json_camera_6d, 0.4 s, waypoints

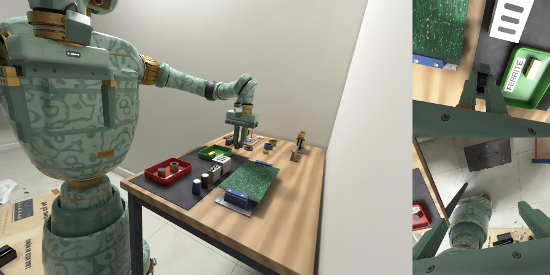R -212 -19 312, -8 95 29, -52 21 -83, 110. L 124 23 740, -6 95 30, -84 -21 49, 14. Base. Camera 316, 8 -95 -29
{"right": {"position": [-0.212, -0.019, 0.312], "rotation": [0.849, 0.216, -0.483, -0.523, 0.211, -0.826], "gripper": 0.110}, "left": {"position": [0.124, 0.023, 0.740], "rotation": [-0.534, 0.220, -0.817, -0.843, -0.212, 0.494], "gripper": 0.014}, "base": [0.000, 0.000, 0.000]}

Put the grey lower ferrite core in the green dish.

{"right": {"position": [-0.213, -0.019, 0.312], "rotation": [0.849, 0.215, -0.483, -0.523, 0.210, -0.826], "gripper": 0.110}, "left": {"position": [0.069, 0.015, 0.820], "rotation": [-0.532, 0.211, -0.820, -0.844, -0.214, 0.492], "gripper": 0.006}, "base": [0.000, 0.000, -0.001]}
